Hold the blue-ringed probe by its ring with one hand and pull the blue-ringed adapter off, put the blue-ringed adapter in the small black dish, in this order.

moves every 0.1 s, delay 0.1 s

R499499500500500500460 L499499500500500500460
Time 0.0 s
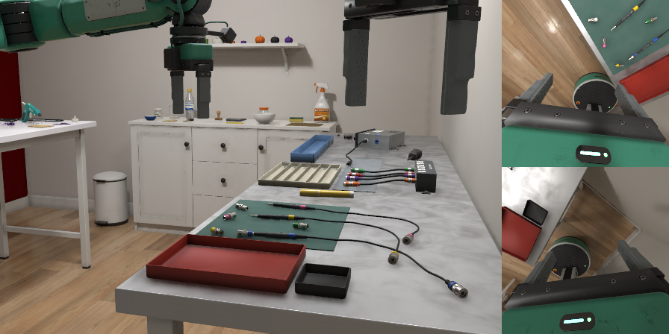C511 R533511372500600500550500413110e497468287 L470522503500600499550499413110e380479526

R498501506500501500460 L500501497500501499460
R496506517500503501460 L503504493501503498460
R494511529499506502460 L506508490502505497465
R493514539499507502475 L509511488502507497500
R492516544499508502500 L511513485502508496500
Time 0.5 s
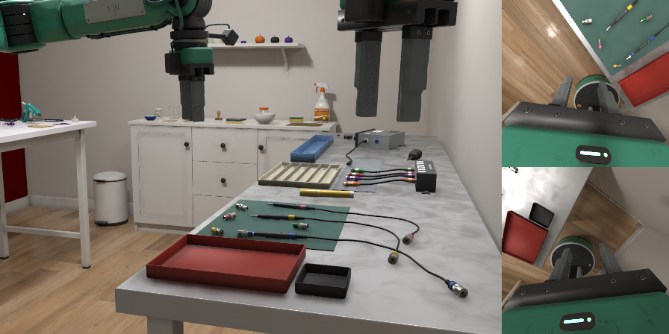C511 R532516384498600499543500410045e500469297 L473526500503600502543500410045e382481525

R491517547499509502500e511501545 L511514483502509495500
R490518547499509502500e509502546 L511514482502510494500
R490517547500509502500e508505548 L511514482501510494500
R491518547500509503500e506509548 L512514482501509495500
R492518547500509503500e503509547 L512514483502509495500
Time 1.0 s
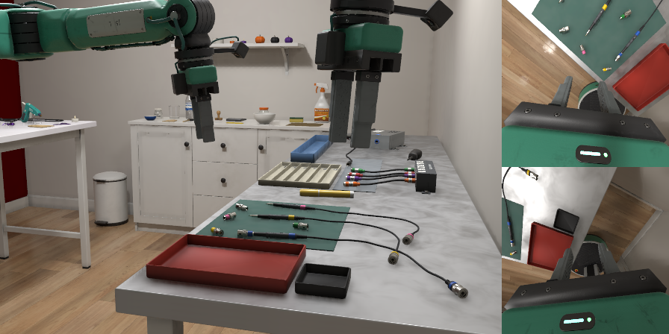C511 R527527412492600497526500403045e504471321 L481535490514599503526500403045e386485523

R492518547500509502500 L511516482501509494500
R491517547500509502500 L511516482501509494500
R490518547500509503500 L511516483501509494500
R491519546500509503500 L511517483501509495500
R492521546500509502500 L510518483500510495500
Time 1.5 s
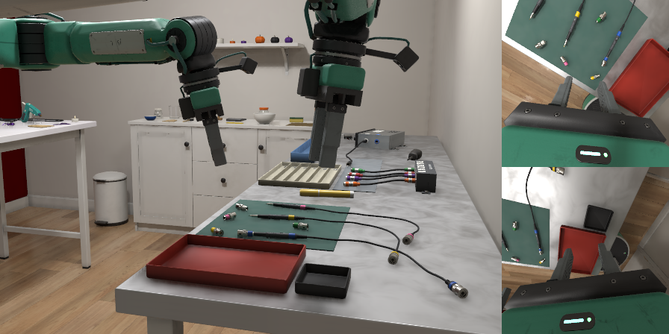C511 R523536435486599498511499401045e503477346 L487543482524597503510500401045e390490522

R492523545501509502500 L510518484500510494500
R492525544501509502500 L509518485500509494500
R492526542501509502500 L508519485500509494500
R492528539500508502500 L507518487500508495500
R493528535500508502500 L506516490500507496500
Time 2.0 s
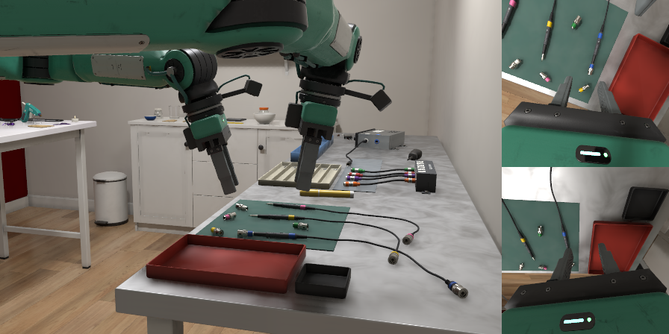C511 R518550459481598500494499400045e494488371 L492554474533594498493500400045e392497520

R495525528501507502500 L505512492500506496500
R497519519501505501500 L503510493499505497500
R498511510501503500500 L501506495
L500501497500501499500
R499500498 L500499498
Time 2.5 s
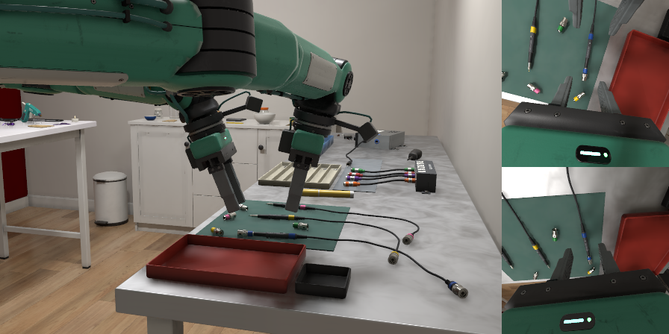C511 R517559469479598503486500401045e487494384 L494559472537593495486500401045e392500520

hold
hold
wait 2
R498498497 L499498498
hold
R499498497
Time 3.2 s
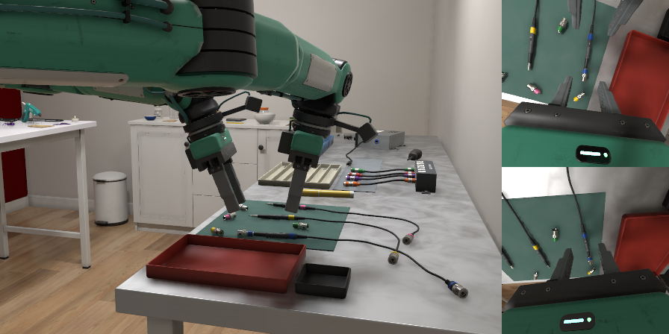C511 R517559469480598503486500401045e487494383 L494559472537593495486500401045e392500520

hold
hold
R499508499500500500485 L503505499500500500485
R499517499 L506513499
R499524499 L506519499
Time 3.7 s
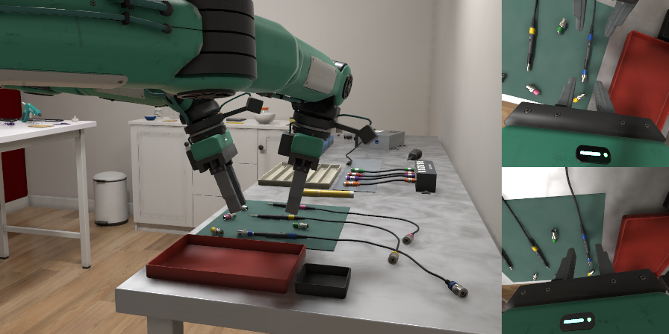C511 R516563469479598503486500401030e486497384 L495561472537593494486500401030e393502519

R500524498 L503520499
R499520498 L501516499501499500500
R499513498 L499511498
R498506498
R499501498 L499500499
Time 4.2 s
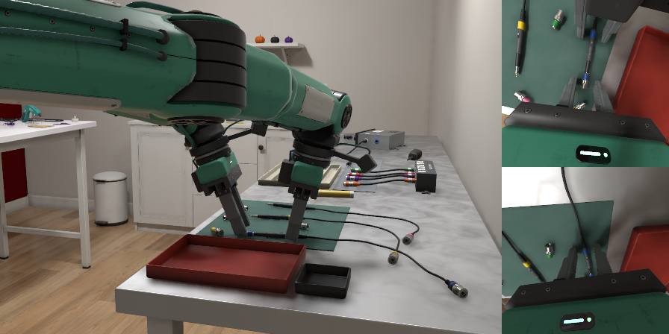C511 R517573469479598503486500401030e484502386 L496569472537593495487500401030e394505518

L500499499
hold
R498499498500499500470
L499500499
L499502499
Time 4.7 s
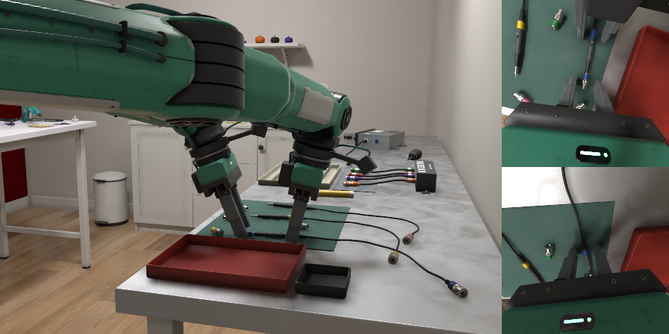C511 R517573469479598502487500401009e484502386 L496570472537593495487500401030e395506518

L500503499
L500502499
L499501499
L499501499
L499502499
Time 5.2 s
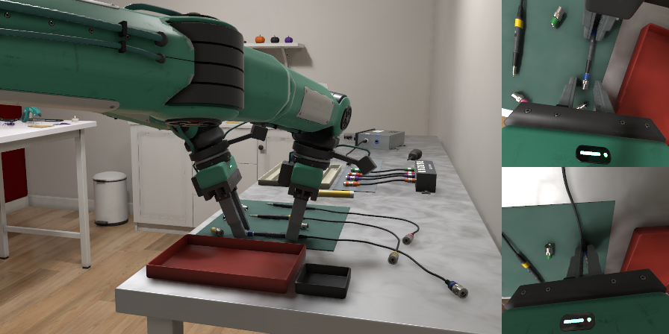C511 R517573469479598502487500401009e484502386 L496571472537593495487500401030e395506518

L500502499
hold
L500499499
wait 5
L499499498500500500470
hold
hold
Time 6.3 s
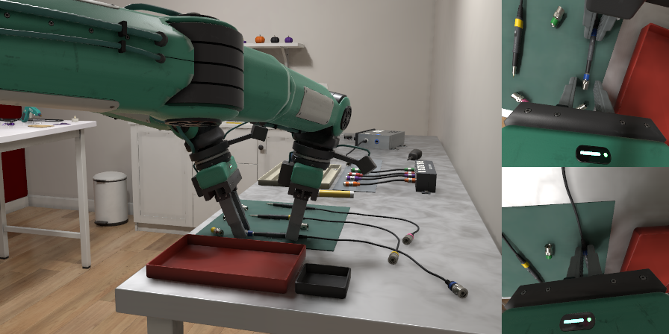C511 R517573469479598502487500401009e484502386 L496571472537593495487500401030e395506518

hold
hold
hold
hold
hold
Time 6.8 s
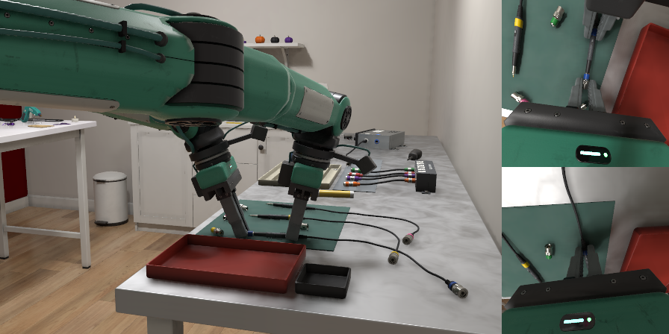C511 R517573469479598502487500401009e484502386 L496571472537593495487500401011e394506518

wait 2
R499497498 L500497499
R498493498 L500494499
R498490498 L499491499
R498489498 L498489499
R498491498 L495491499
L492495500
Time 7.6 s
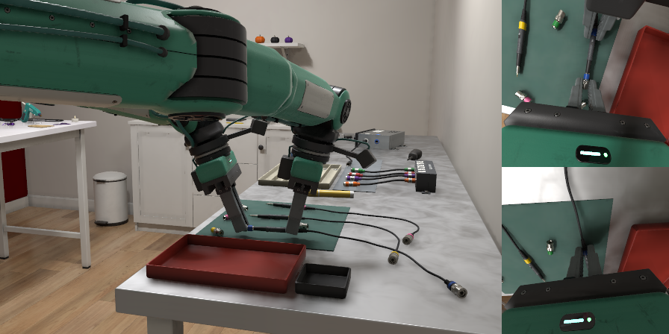C511 R517569469480598502487500401009e485500385 L496568472537593495487500401011e394504519

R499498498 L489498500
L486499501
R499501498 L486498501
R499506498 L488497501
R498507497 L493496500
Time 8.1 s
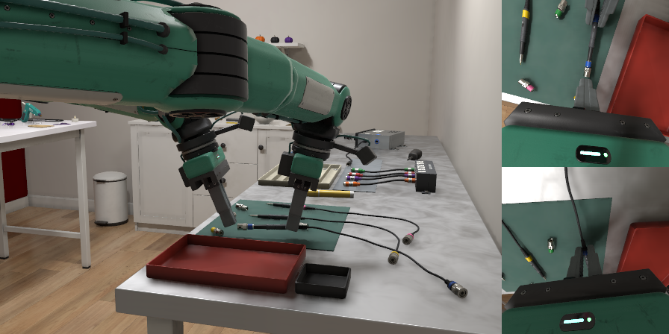C511 R517569469479598502487500401009e484501386 L490567473537593495487500401000e389504522

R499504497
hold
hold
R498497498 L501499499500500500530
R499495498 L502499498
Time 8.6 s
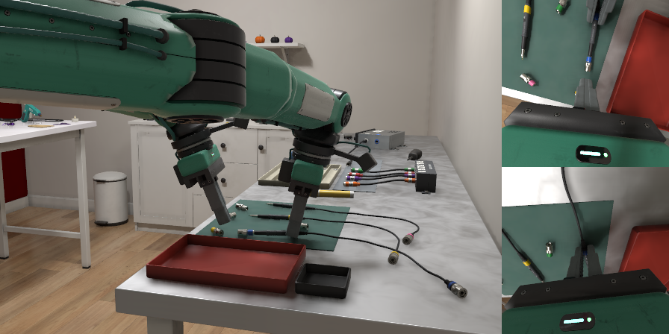C511 R517571469479598502487500401009e484501386 L489566473537593495487500401000e388504522

R499493497 L506499497
R499491497 L510500497
R499490498 L513500496
R499491498 L514500496
R498493498 L512500497
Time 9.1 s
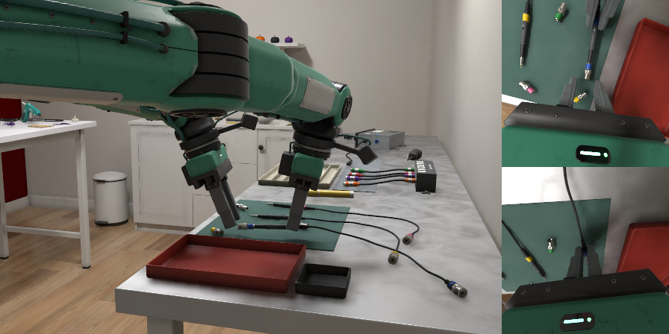C511 R517568469479598502487500401009e485499385 L494566472537593495487500401030e393504519

R499495498 L508500498
L504499498
L501499498
hold
hold
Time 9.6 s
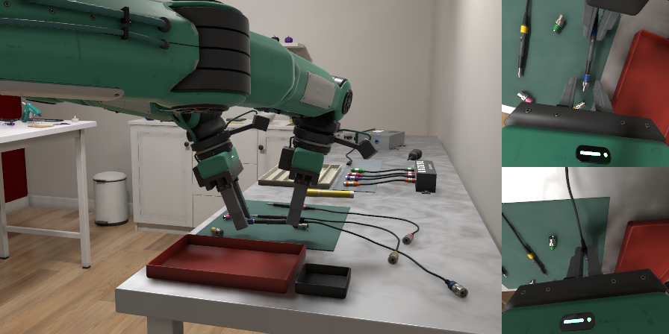C511 R517566469479598502487500401009e485499385 L497567472537593495487500401030e395504518

L499499499500500500470
hold
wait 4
L499499499
L497499499
L494499500
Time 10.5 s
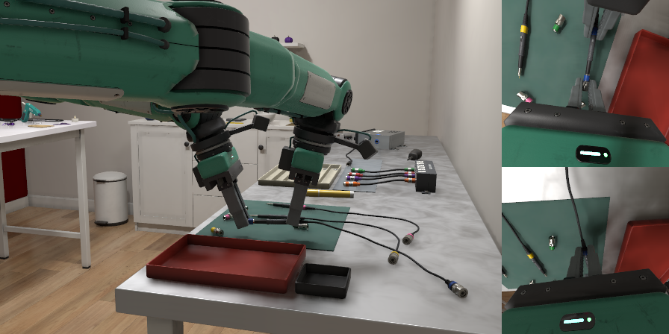C511 R517566469479598502487500401009e485499385 L497567472537593495487500401011e395505518

L491499500
L488499500
L485500501
R500500497 L486499501
R498504498 L489498500
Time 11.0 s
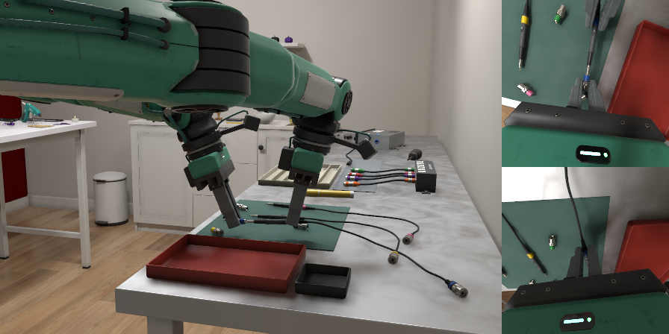C511 R517566469479598502487500401009e485499385 L492567472537593495487500401011e390504521

R499508498 L493497500
R499511498 L497497500
R499511498 L499496499
R498508498 L499495498
R498504498
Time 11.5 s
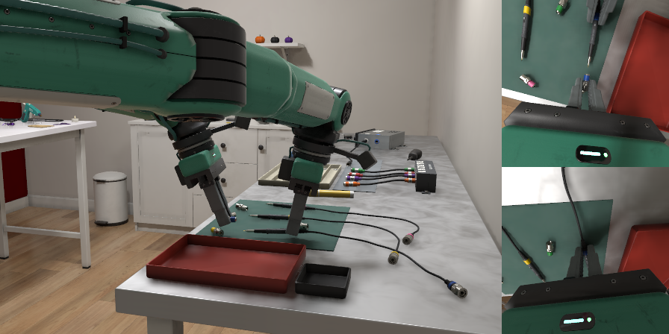C511 R517572469479598502487500401009e484502386 L489566473537593495487500401011e388504522

hold
hold
R499499497500500500521 L501496498
L502493496
L503491493
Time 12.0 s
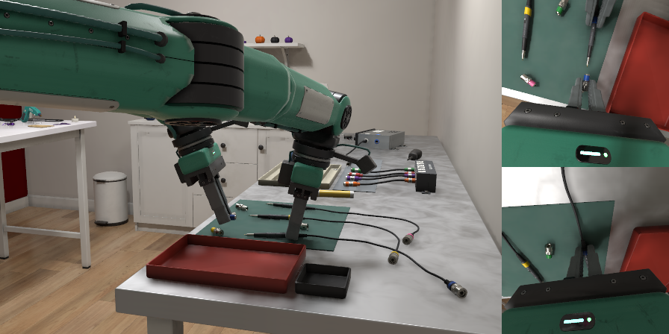C511 R517572469479598502487500401027e484502386 L489565473537593495487500401011e389503521

R499495498 L504490490
R499484497 L507489487
R501473494 L509490483
R508469481 L512493479
R516472468 L514496476
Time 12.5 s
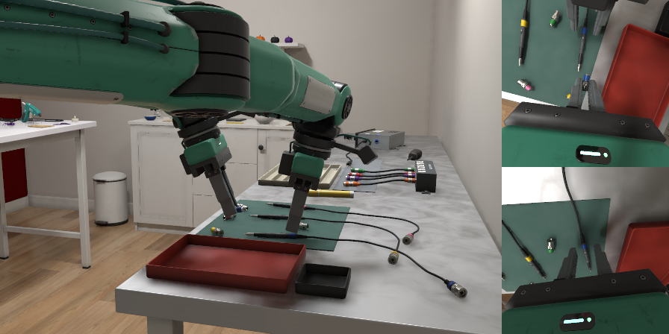C511 R517565468479598502487500401030e488497381 L493560466537593495487500401011e396501518

R522480458 L516498472
R523487454 L518499468501500501500
R523490453 L519499466501500502500
R524490454 L520499464501500504500
R524490454 L522499461501500505500
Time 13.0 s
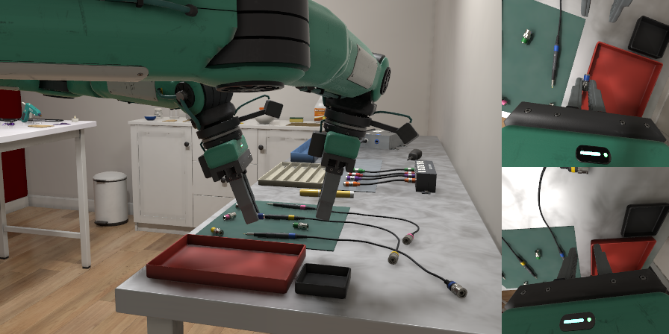C511 R530557445479598503487500401030e500491358 L503560451534594496487500401011e411501506

R524490454500500500500 L523500458501500505500
R524491454 L525500456501500505500
R523491455 L525500456501500506500
R523490455e504493473 L524501457501500506500
R523490455 L522504461501500505500
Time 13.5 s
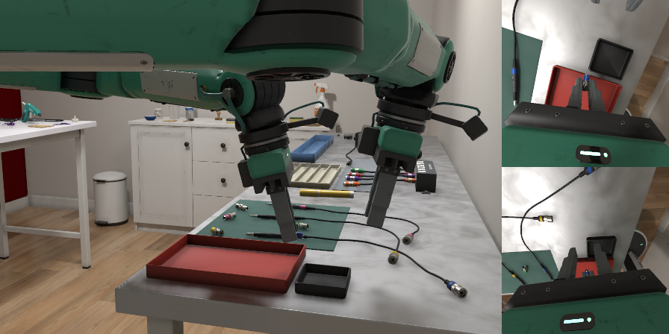C511 R544552421479598503487500401030e505488339 L517560428523597497486500401011e431501482

R524490455 L515509473
R523490457 L507512485500500501500
R518491465 L501509496
R513493474 L499503500
R506496485
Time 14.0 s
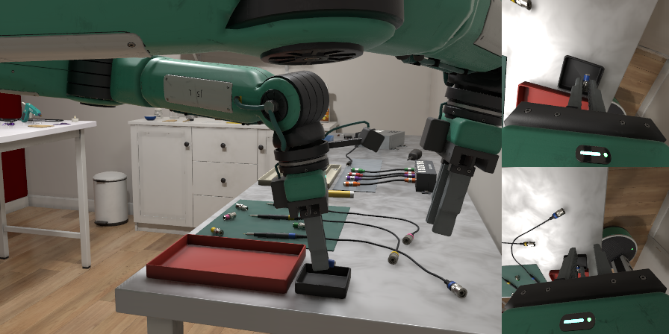C511 R556548399479598503487500401030e506486326 L523565417519598498487500401011e436503472

R501498494
hold
hold
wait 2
R498499502
R497499503 L498498501
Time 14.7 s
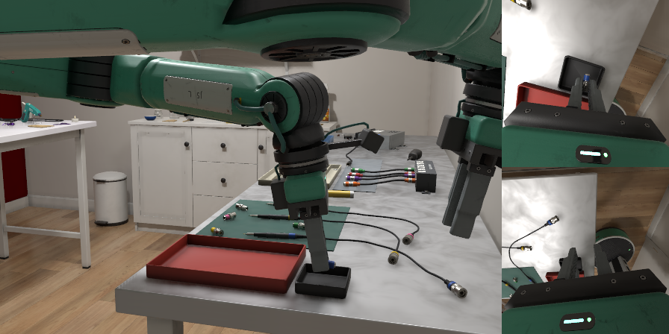C511 R558547396479598503487500401030e506486326 L523565417519598498487500401011e436503472

hold
L498499501
hold
hold
L499504503
L500509506
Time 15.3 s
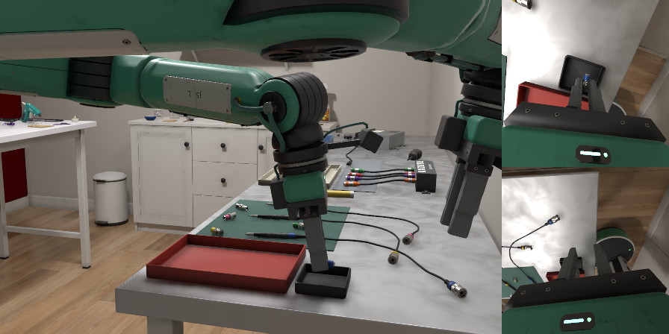C511 R557547397479598503487500401030e506486326 L523565418519598498487500401011e436504472

L500511505
L499509503
L498507501
L498504500
L499502500
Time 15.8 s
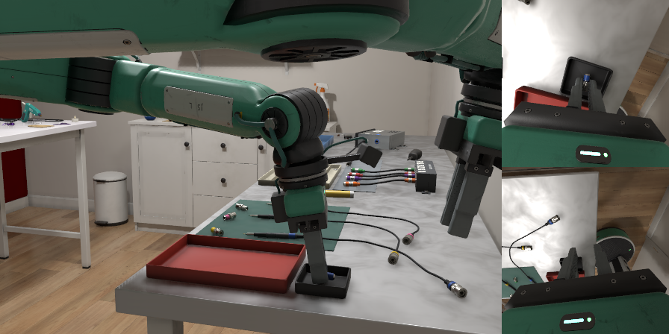C511 R557547397479598503487500401030e506486326 L523571420519598498487500401011e435506472

L499500500
hold
hold
L498499500500500500513
hold
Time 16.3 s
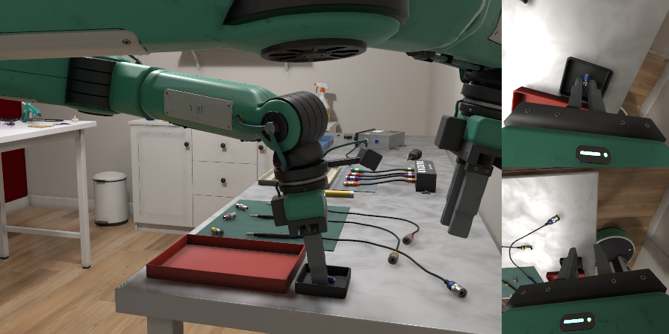C511 R557547397479598503487500401030e506486326 L523571419519598498487500401023e435506472

hold
hold
L499498500
L499497501
L499489501
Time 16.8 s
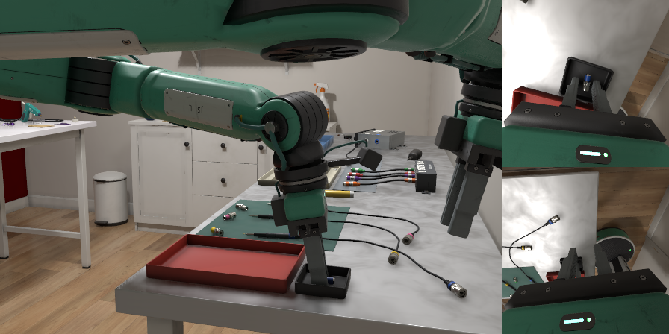C511 R557547397479598503487500401030e506486326 L523571419519598498487500401024e435506472

L498475501
L497461500
L495451501
L493452502
L493457502
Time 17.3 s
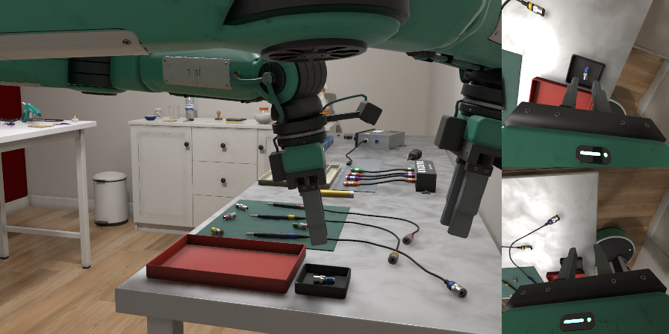C511 R557547397479598503487500401030e506486326 L522551420519598498486500401024e435496475

L495471501
hold
L499497500
hold
hold
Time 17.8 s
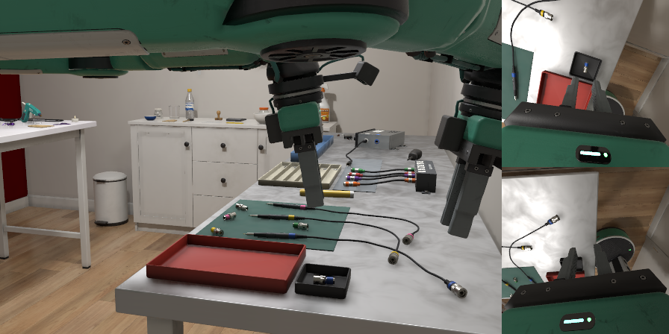C511 R557548397479598503487500401030e506486326 L521544420519598498486500401024e435492476

hold
hold
hold
hold
hold
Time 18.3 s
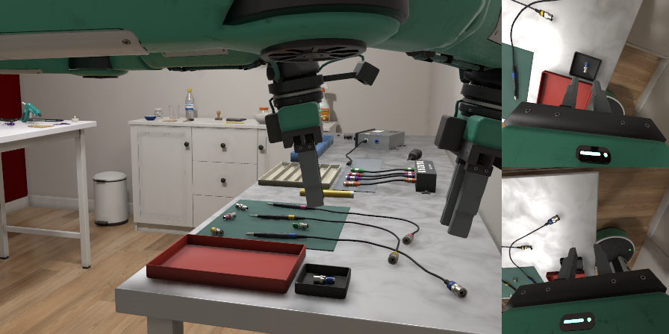C511 R557547397479598503487500401030e506486326 L521544420519598498486500401024e435492476

hold
hold
hold
hold
hold
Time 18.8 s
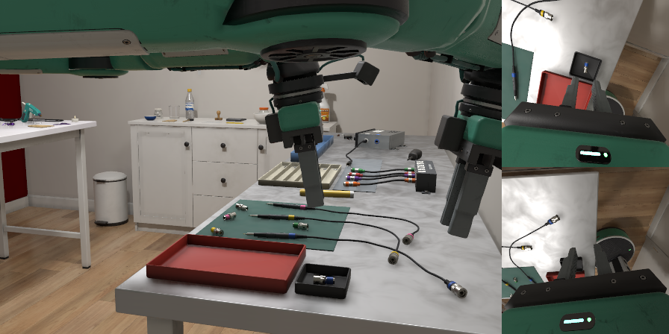C511 R557547397479598503487500401030e506486326 L521544420519598498486500401024e435492476

done
